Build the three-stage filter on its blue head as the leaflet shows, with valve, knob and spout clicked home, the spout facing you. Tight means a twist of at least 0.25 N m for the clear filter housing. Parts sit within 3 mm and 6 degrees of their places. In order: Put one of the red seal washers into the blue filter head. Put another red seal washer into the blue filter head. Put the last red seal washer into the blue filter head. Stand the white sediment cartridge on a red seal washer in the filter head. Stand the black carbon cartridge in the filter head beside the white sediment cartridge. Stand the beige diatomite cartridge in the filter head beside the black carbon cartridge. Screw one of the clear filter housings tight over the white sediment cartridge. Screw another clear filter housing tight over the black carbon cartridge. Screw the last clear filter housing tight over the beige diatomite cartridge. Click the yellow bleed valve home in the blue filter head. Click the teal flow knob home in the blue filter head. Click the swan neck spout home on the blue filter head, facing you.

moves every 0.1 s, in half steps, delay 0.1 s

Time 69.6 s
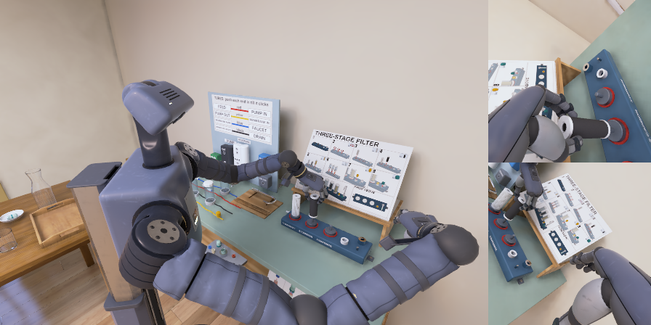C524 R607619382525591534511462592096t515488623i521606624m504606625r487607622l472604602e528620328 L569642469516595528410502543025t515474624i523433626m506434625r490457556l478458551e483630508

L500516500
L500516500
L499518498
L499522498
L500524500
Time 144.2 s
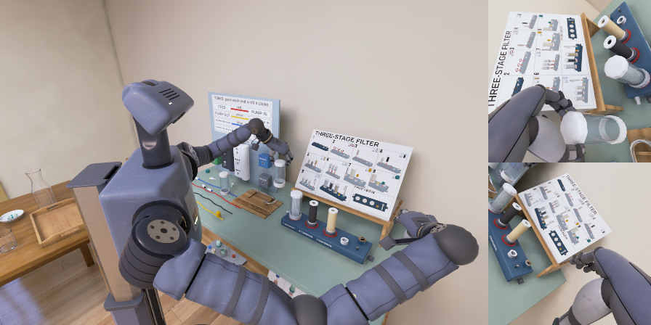C524 R607619382525591534511462592096t515488623i521606624m504606625r487607622l472604602e528620328 L541617511510593536405498530045t515485625i524424626m506425625r490457556l478459551e449612531

L565450422499504498500
L566450416499506498500
L562454415
L556460411499504498500
L555470410499504498500t504464490
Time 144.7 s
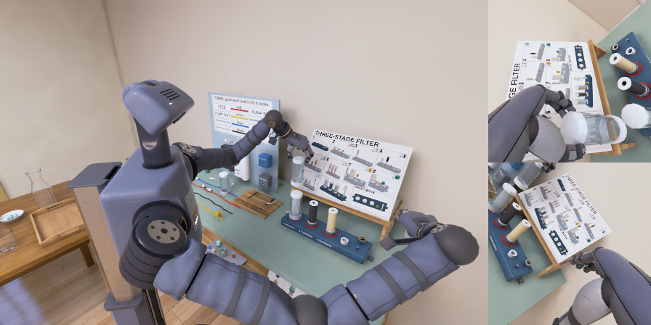C524 R607619382525591534511462592096t515488623i521606624m504606625r487607622l472604602e528620328 L558605491512593535406499534045t515485625i524424626m506425625r490457556l478459551e481612520

L552486410500504500500
L544510419
L531536437500502500500
L518550462499504498500
L506546482
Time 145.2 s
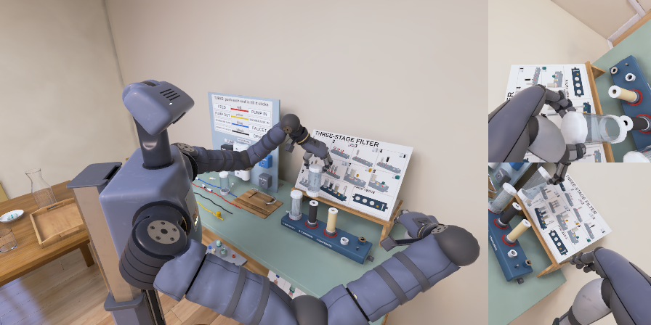C524 R607619382525591534511462592096t515488623i521606624m504606625r487607622l472604602e528620328 L569607470512593535407498536045t515485625i524424626m506425625r490457556l478459551e498611506

L501532494
L500514500
hold
hold
hold
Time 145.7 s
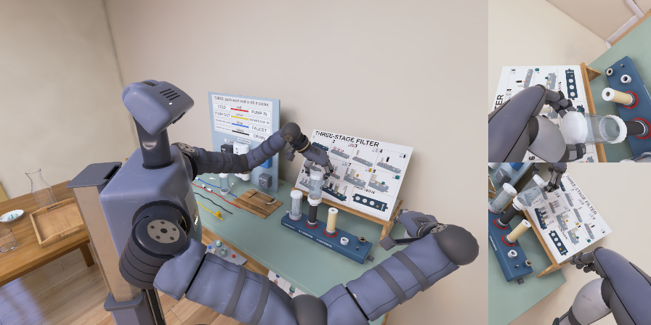C524 R607619382525591534511462592096t515488623i521606624m504606625r487607622l472604602e528620328 L570613469513593534407499537045t515485625i524424626m506425625r490457556l478459551e496615506

L498508501498500501500
L498518501495500504500
L500534500
L500548500
L500560500
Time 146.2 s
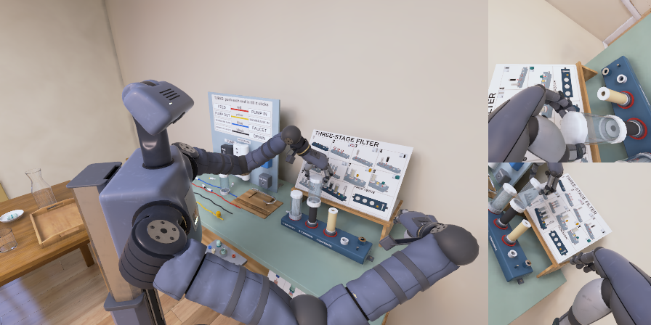C524 R607619382525591534511462592096t515488623i521606624m504606625r487607622l472604602e528620328 L570618469512594532407499537045t515485625i524424626m506425625r490457556l478459551e495617506

L500568500
L499572498
L499568498
L500552500
L500536500
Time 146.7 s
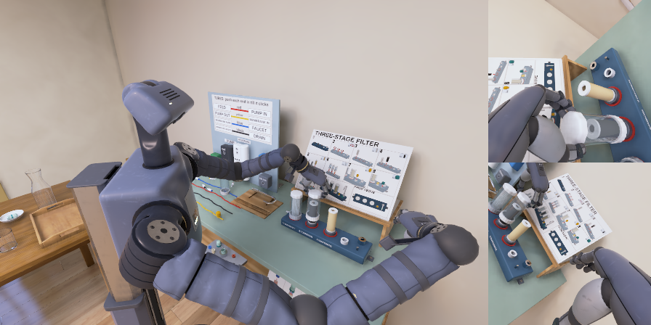C524 R607619382525591534511462592096t515488623i521606624m504606625r487607622l472604602e528620328 L570636469511594532407498538045t515485625i524424626m506425625r490457556l478459551e488626507

L497526500
L497518500
L500510500
hold
Li498519495m499517495
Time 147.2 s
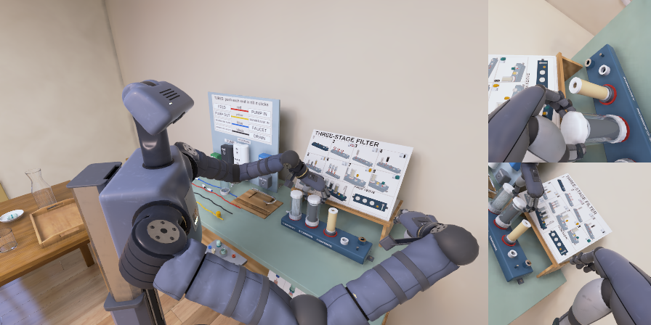C524 R607619382525591534511462592096t515488623i521606624m504606625r487607622l472604602e528620328 L570641469512594532407499537045t516485625i524424626m506425625r490457556l478459551e485629507

hold
Lt502472494i498514497m500513497
Lt501490499i499505499m500504499
Lt500501500i500499500m501499500
Lt500502500i500498500m500498500
Lt500503500i500497500m500497500
Lt500503500i500496500m500496500
Lt500506499i500492500m500492500r500502504l500501502
Lt500504500i500494500m500494500r500501503l501502505
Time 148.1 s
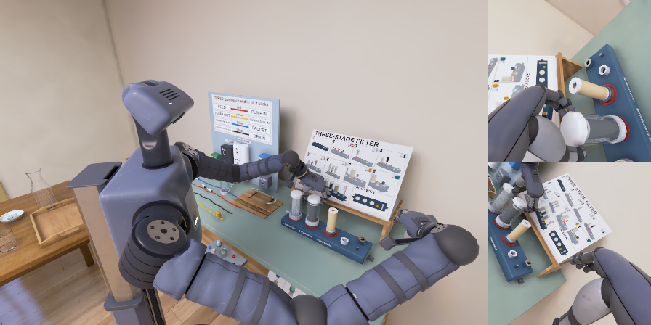C524 R607619382525591534511462592096t515488623i521606624m504606625r487607622l472604602e528620328 L570641469512594532407499538053t515489625i524421625m506421625r490457556l478459551e485629507

Lt500501500i500497500r500502507l500501504
Lr500500504
L500500500497498500500l500500502
L500498503491494502500t500499500r500500502
L500498503484488506500r500500502l501500502
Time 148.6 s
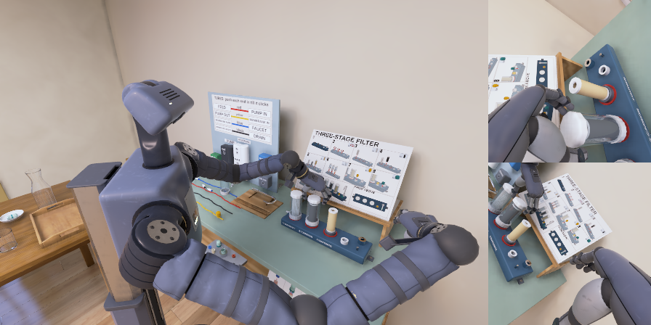C524 R607619382525591534511462592096t515488623i521606624m504606625r487607622l472604602e528620328 L570641469511594532407499537061t515492625i524415626m506416625r490459562l478460556e485629507

L501498504480484507500r500500502
L503498503477482506500r500500502l501500502
L501498504474480506500
L501498504474480506500r500501501
L500498503475482505500r500501501l500501501
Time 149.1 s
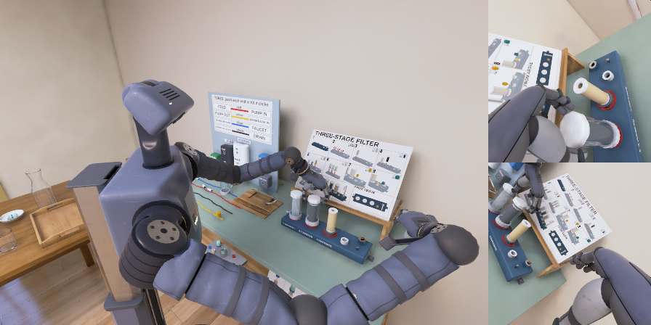C524 R607619382525591534511462592096t515488623i521606624m504606625r487607622l472604602e528620328 L570641469503599514403500523061t515491625i524415626m506416625r490459565l479460559e485630506

L500498503478480502500
L500500503487452500500
L500500500497422500500t500496500i500504500m500504500
L500500497501408502500t500491500i500505500m500505500
L500498497503410500500t500496500i500505500m500505500
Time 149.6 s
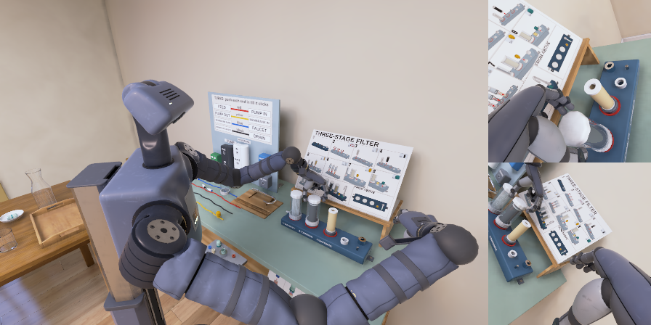C524 R607619382525591534511462592096t515488623i521606624m504606625r487607622l472604602e528620328 L570641469499600499401499486059t515491625i524416626m506416625r490460566l478461560e486633502

L500498500502444499500t500496500i500505500m500505500
Lt500501500i500501500m500501500
L500498503501500502500t501490499i500504500m500505499r500500499l501500499
L500500500501512502500t502476495i499510498m500510497r500500497l501500497
L500500500500546500500t503464490i498516497m500516495
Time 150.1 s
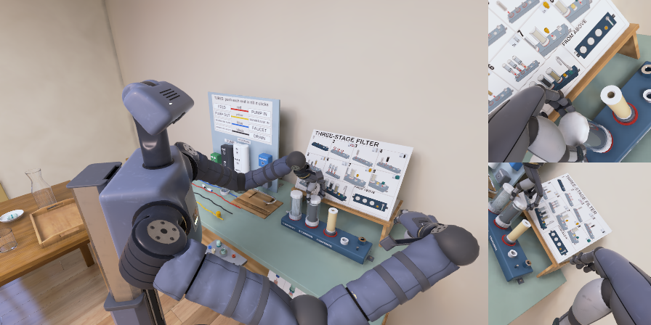C524 R607619382525591534511462592096t515488623i521606624m504606625r487607622l472604602e528620328 L570641469500600499415499447050t515486625i524422626m506422625r490460566l478461559e492634495

L500500500500580500500r500500497
L501500502500598500500t502464490i499518497m500518495r500500497l501499497
L501500502499602498500t502467491i499517497
L501500502499602498500t501471493i499514498m500514497r500500497
L501500502499602498500t500478495i499510498m500511497r500499497l500500498
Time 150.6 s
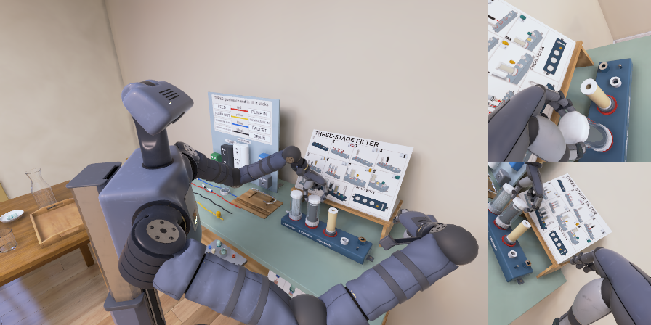C524 R607619382525591534511462592096t515488623i521606624m504606625r487607622l472604602e528620328 L570641469499600500401499512045t516484625i524424625m506423625r490460561l479460555e485632505

L501500502500602500500t499483497i499507499m500508498l500500498
L503500500500602500500t499488498i499505499m500506499r500499497l500500498
L503500500499602498500t499491499i499504499m500505499l500499498
L501500502497602500500t498491499m500504499r500499498
L503500500500602500500t498487498i499506499m500506499
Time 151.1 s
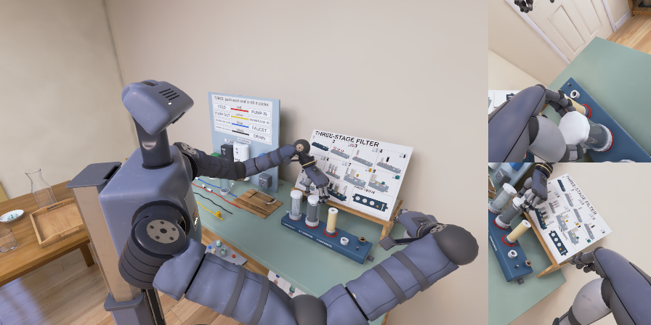C524 R607619382525591534511462592096t515488623i521606624m504606625r487607622l472604602e528620328 L570641469500600501449499586047t516485624i524423625m506423625r490459558l479460552e490624506

L502500499500596500500t499488499
L502500499500564500500t499496500i500502500m500502500
L503500500500528500500t500501500i500499500m500499500r500501501
L501500502500506500500t499502500i500498500m500498500
L500500500500496500500t499504500i500497500m500497500
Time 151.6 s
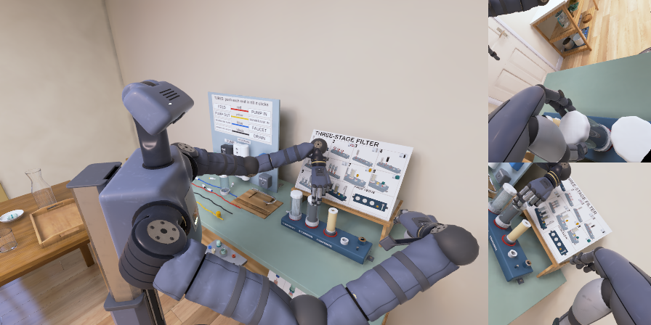C524 R607619382525591534511462592096t515488623i521606624m504606625r487607622l472604602e528620328 L570641469500600500512500599048t518486625i524422625m507422625r490459557l478459551e502615498

L500500500500486500500t499505500i500496500m500496500e489502512
L500500500500472500500i500495500m500495500r500500502l500501504
L498500501500444500500t499502500r500499505l500501503
L498500501500418500500l500501506
L498498501500406500500t499500500i499499500r500500503
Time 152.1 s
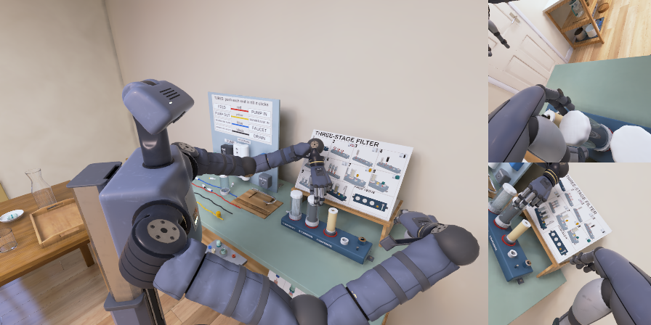C524 R607619382525591534511462592096t515488623i521606624m504606625r487607622l472604602e528620328 L570641469500600501489499599059t516491625i524417625m507417625r490459560l478460554e498618502

L500500500500404500500r500500502l501501504
L499500498499402498500r499500502l500500502
L499500498499402498500
L499498498500402500500r500500502l500500501
L499500498498402501500
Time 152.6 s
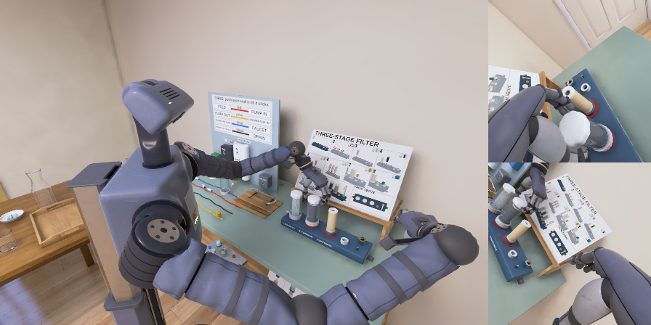C524 R607619382525591534511462592096t515488623i521606624m504606625r487607622l472604602e528620328 L570641469500600501416500555060t516491625i523416625m507416625r490459564l478461559e484626510

L502500499500402500500
L502502499500402500500t499496500i500504500m500504500r500501501
L502500499500402500500i500505500m500505500
L499500498500408500500t500496500i500505500m500505500
L500498500501442502500t500496500i500505500m500505500
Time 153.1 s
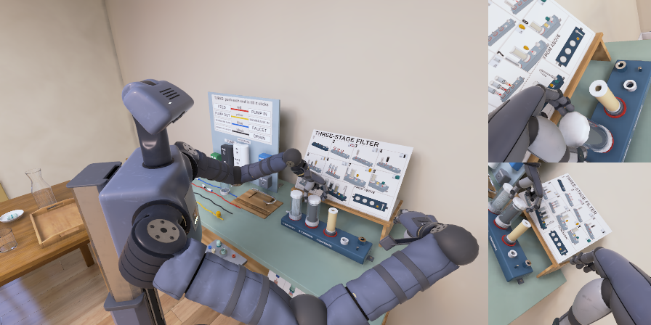C524 R607619382525591534511462592096t515488623i521606624m504606625r487607622l472604602e528620328 L570641469500600499405500470055t515488625i523419625m507419625r490460566l478461560e488630503

L500500500501482502500i500505500m500504500
Lt500501500m500501500
L498502501501512502500t501487498i500505499m500506498r500500499l501500499
L500502500501544502500t502474494i499510498m499512496r500500497l501500497
L500500500498580501500t502463490i499516497m499517495
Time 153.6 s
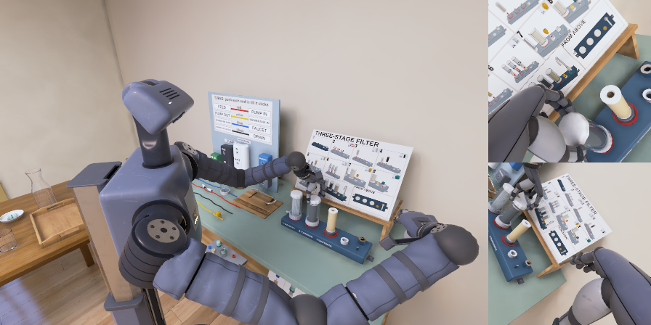C524 R607619382525591534511462592096t515488623i521606624m504606625r487607622l472604602e528620328 L570641469500600500414500450048t515487625i524424625m507423625r490460566l479461559e491631499

L498500501498598501500r500500497
L500500503499602498500t502464490i499518496m500518495r500500497l501500497
L501500502499602498500t501468492i498516497m500517496
L501500502500602500500t500473494i498513498m500514497r500500497
L501500502500602500500t500479496i498510499m500511498r500500497l500500498
